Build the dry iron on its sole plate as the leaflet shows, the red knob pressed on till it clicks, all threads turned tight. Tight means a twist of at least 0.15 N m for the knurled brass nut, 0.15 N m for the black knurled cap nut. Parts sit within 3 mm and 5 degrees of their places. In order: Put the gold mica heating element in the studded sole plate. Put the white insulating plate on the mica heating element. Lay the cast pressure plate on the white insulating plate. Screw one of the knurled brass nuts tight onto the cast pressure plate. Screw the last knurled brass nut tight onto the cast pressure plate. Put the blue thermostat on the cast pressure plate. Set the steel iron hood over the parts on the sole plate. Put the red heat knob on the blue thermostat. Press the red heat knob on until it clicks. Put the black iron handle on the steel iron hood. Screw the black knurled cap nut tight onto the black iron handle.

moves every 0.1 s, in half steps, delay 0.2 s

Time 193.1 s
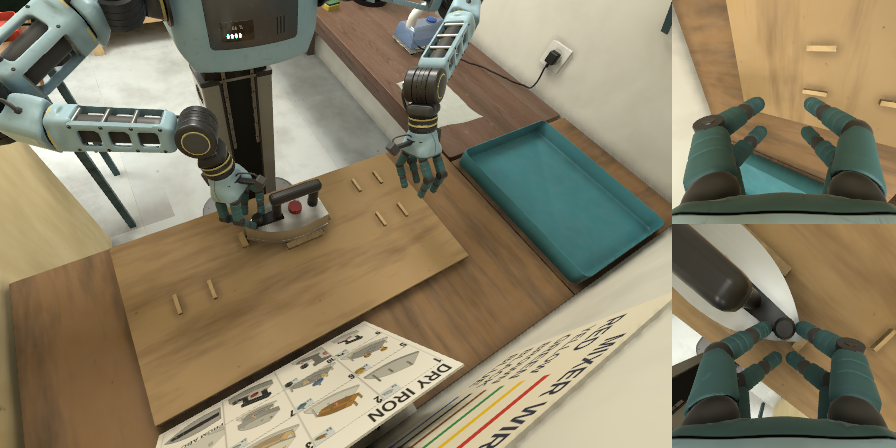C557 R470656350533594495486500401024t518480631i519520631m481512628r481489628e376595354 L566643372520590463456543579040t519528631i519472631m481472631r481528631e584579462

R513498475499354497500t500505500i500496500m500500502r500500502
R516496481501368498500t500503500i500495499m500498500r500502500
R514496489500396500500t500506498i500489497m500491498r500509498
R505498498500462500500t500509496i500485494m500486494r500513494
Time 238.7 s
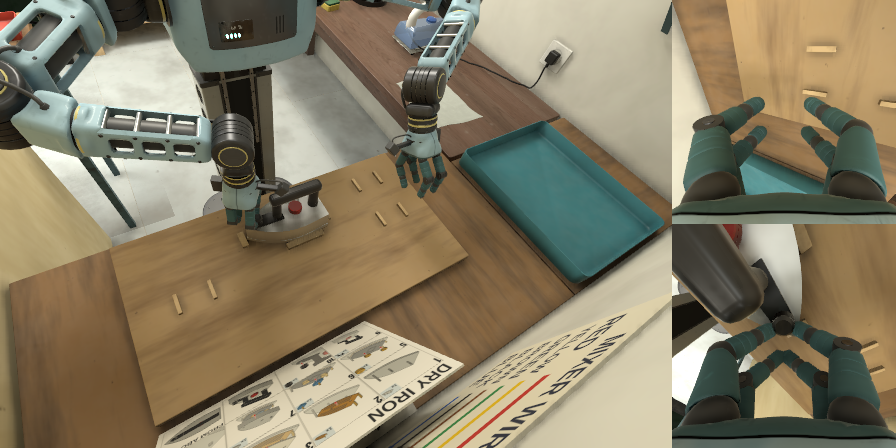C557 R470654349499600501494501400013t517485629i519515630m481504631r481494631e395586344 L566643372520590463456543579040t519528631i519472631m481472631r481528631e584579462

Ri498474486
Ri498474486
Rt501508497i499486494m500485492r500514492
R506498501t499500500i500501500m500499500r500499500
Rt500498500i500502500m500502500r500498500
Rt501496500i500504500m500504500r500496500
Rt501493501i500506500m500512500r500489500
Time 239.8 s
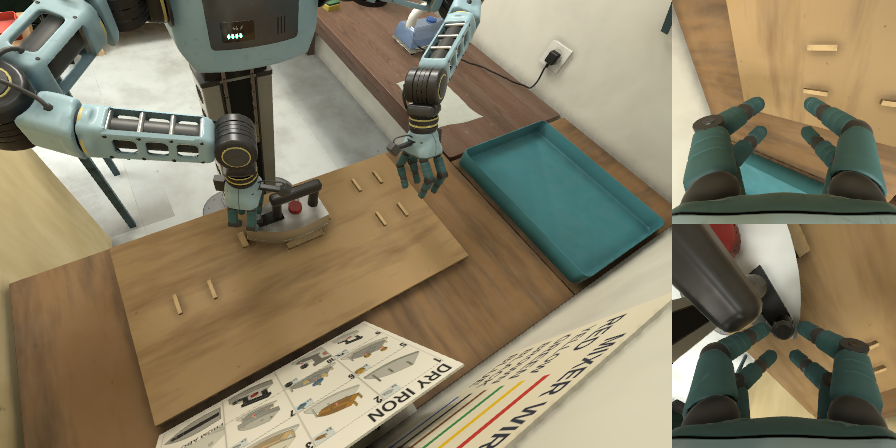C557 R471654349499600501493501400030t517476631i519523630m481516631r481482631e396586344 L567643372520591463456543579040t519528631i519472631m481472631r481528631e584579462

hold
Rm500501500
hold
R497486501498500499500
R496464500
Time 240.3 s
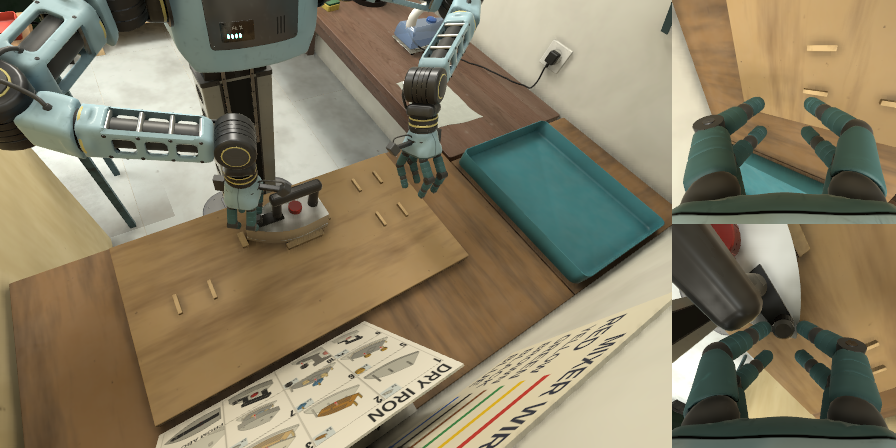C557 R471654349500600501493501400025t519479631i519521631m481521631r481479631e396586344 L567643372520590463456543579040t519528631i519472631m481472631r481528631e584579462

R473446487489500495500t500493501i500507500m500507500r500493500
R437440464477500488500
R403446443464500482500t500494500
R383458430458500481500
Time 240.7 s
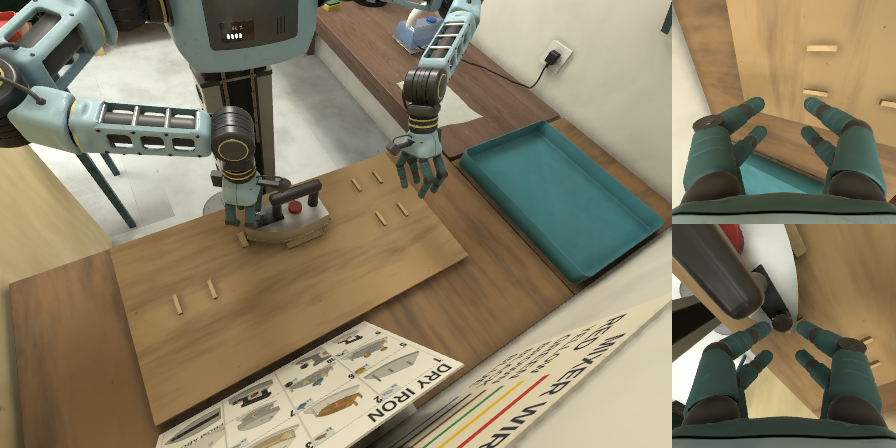C557 R469648348501600497493497400031t519476631i519523632m481524631r481476631e390583345 L567643372520591463456542579040t519528631i519472631m481472631r481528631e584579462

R387476435461500485500
R409496445468500488500
R439508465479500494500
R469508482
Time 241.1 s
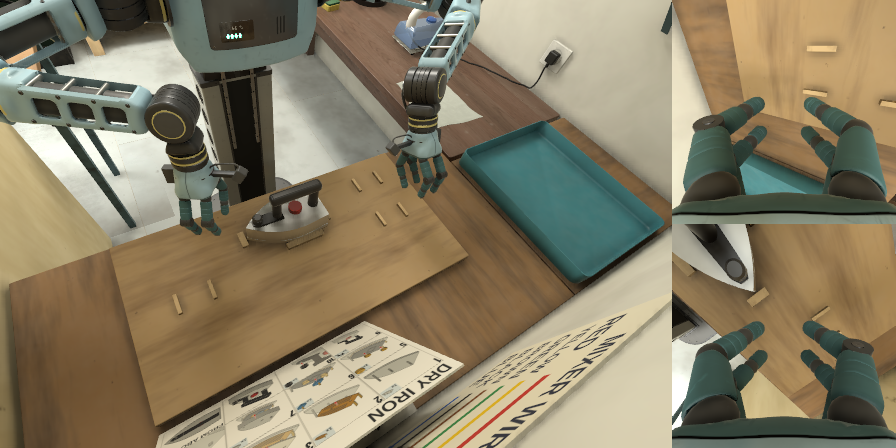C557 R451642336512596475491476403039t519472631i519528631m481528631r481472631e367580358 L566643372520590463456543579040t519528631i519472631m481472631r481528631e584579462

R487504494
hold
hold
hold
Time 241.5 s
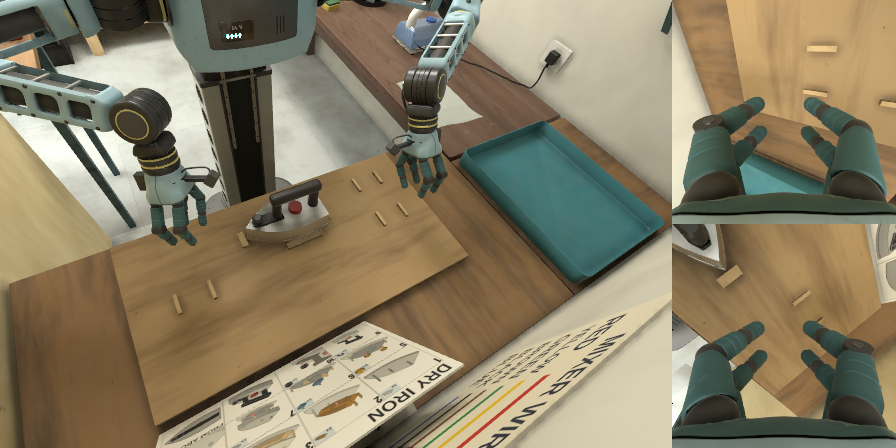C557 R445643333514594469491470405039t519472631i519528631m481528631r481472631e363580362 L566643372520591463456543579040t519528631i519472631m481472631r481528631e584579462

hold
hold
hold
hold
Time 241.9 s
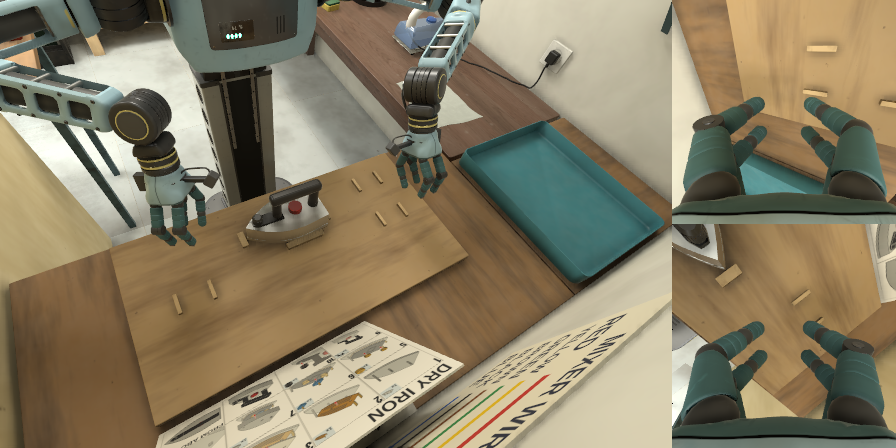C557 R445643333514594469491470405039t519472631i519528631m481528631r481472631e363580362 L566643372520590463456543579040t519528631i519472631m481472631r481528631e584579462

hold
hold
hold
hold
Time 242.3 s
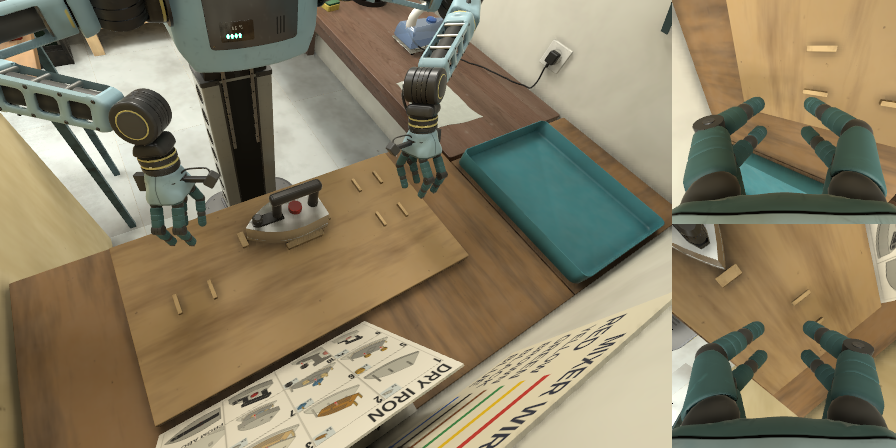C557 R445643333514594469491470405039t519472631i519528631m481528631r481472631e363580362 L566643372520590463456543579040t519528631i519472631m481472631r481528631e584579462

done
